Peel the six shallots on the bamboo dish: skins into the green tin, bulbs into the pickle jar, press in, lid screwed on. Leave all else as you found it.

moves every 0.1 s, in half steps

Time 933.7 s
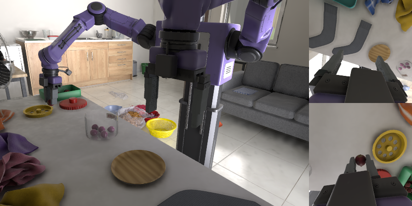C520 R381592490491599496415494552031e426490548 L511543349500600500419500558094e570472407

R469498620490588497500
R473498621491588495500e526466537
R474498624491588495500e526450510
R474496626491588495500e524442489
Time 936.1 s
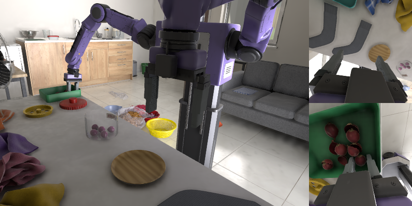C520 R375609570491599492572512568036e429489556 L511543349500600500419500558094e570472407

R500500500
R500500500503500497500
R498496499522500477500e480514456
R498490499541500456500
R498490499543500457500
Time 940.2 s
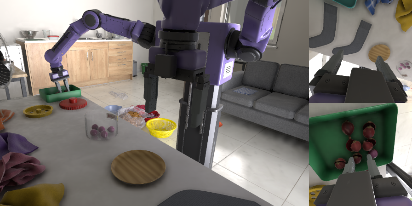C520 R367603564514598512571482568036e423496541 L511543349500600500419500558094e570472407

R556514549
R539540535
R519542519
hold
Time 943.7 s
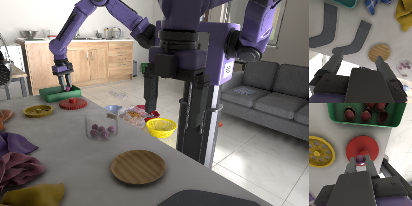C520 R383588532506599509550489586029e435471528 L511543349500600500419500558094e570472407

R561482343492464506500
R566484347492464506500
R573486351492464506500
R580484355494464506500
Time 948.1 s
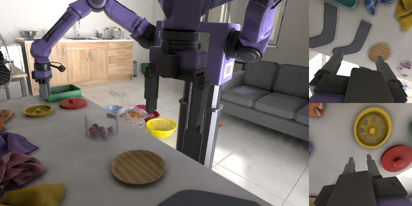C520 R371588494499600499481501598036e432477520 L511543349500600500419500558094e570472407

R381540568
R411552552501500498500
R444552533
R474536515
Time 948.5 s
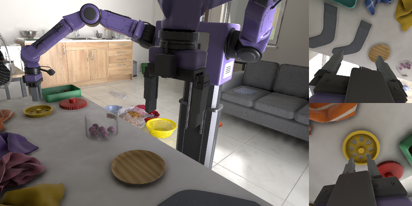C520 R357596503501600500481500598036e424493523 L510543349500600500419500558094e570472407

R491516503
hold
hold
hold
hold
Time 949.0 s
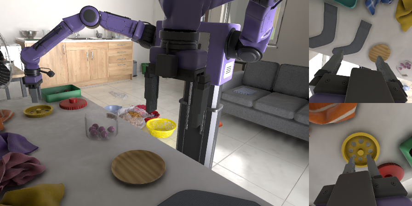C520 R356597503500600500481500598036e423496523 L511543349500600500419500558094e570472407

hold
R501530498
R500560500
R502584501
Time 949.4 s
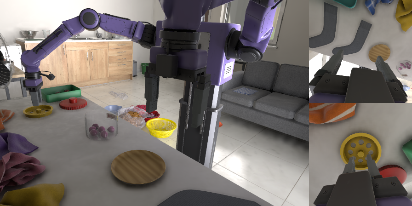C520 R356602503500600500481500598036e423498523 L511543349500600500419500558094e570472407

R499584502
R499560502
hold
hold
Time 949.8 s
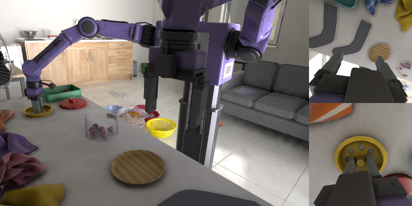C520 R356612503500600500481500598036e422507521 L511543349500600500419500558094e570472407

hold
hold
hold
R500500500500500500495
hold
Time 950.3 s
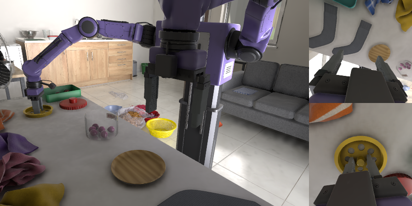C520 R356612503500600500481500598031e422507521 L511543349500600500419500558094e570472407

R500498500502500501495
hold
R500498500500500500495
hold
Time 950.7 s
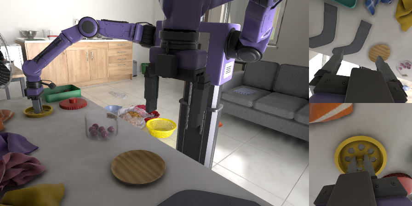C520 R356612503500600500481500598021e422507521 L511543349500600500419500558094e570472407

R500500500500500500495
hold
hold
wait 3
R505466497
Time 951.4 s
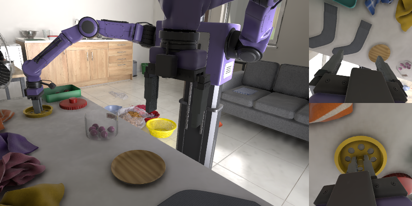C520 R356612503500600500481500598021e422507521 L511543349500600500419500558094e570472407

R515432492
R548412473
R589416456
R623432441
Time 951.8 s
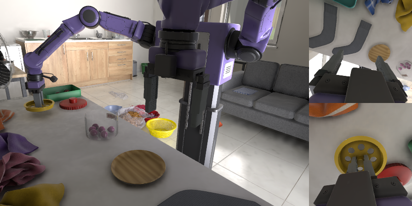C520 R362601500499600500481500598021e425493521 L511543350500600500419500558094e570472407

R638448434
R645460430
R648464428
R648466428
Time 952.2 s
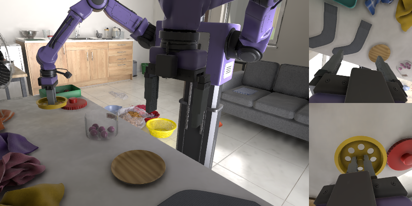C520 R385593488499600500481500598021e435475514 L511543349500600500419500558094e570472407

R650466429
R650468427
R651470425
R651478425e581456454
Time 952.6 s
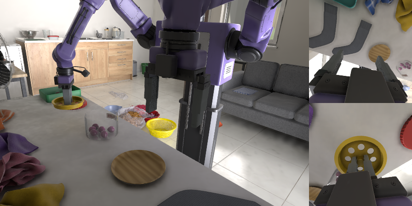C520 R409587476499600500481500598021e448464506 L511543349500600500419500558094e570472407

R651486425
R651494425
R648498426
R633500436
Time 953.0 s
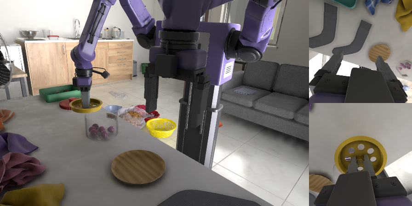C520 R433585464499600500481499598021e462459497 L511543349500600500419500558094e570472407

R611500446
R573502466
hold
hold
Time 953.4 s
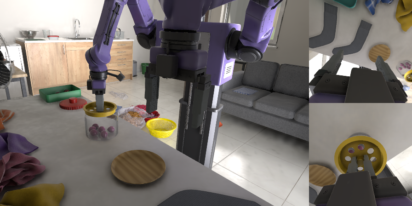C520 R448585457499600500481499598021e471458493 L511543349500600500419500558094e570472407

hold
hold
hold
R501508498
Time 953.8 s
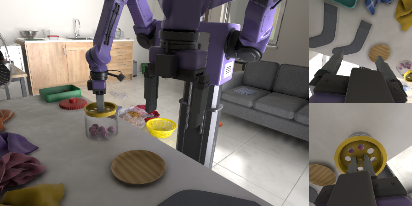C520 R448586457500600500481500598021e471458493 L511543349500600500419500558094e570472407

R500520500
R500528500
R500532500
R500532500
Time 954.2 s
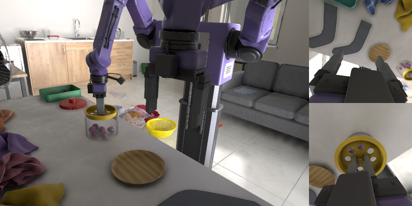C520 R448589457500600500481500598021e469460490 L511543349500600500419500558094e570472407

R502530501
R500520500
R500510500
hold
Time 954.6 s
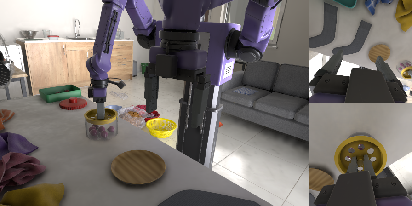C520 R448593457500600500481500598021e468463488 L511543349500600500419500558094e570472407

hold
hold
R499502502500500500518
hold
hold
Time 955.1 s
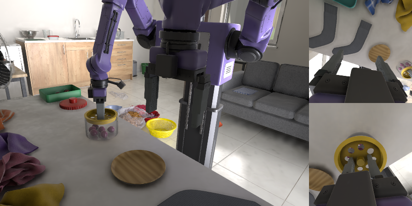C520 R448594457500600500481500598039e468463488 L511543349500600500419500558094e570472407

R500500500
R500494500
R490468505500496500500
R472442516500490500500
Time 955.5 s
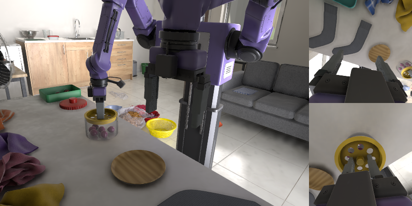C520 R447591457500600500480500598039e468462489 L511543349500600500419500558094e570472407

R432440538500476500500
R396458560500462500500
R370482577500452500500
R360498587500448500500
